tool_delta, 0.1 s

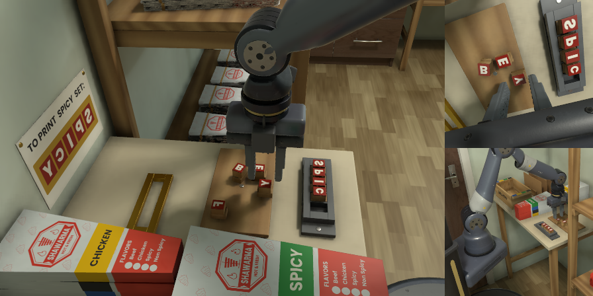R 44 440 459, 0 100 0, 99 0 -17, 32. Base. Camera 500, -4 64 76, 100 6 0

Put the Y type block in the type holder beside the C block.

R499501510500500500500 B500500500
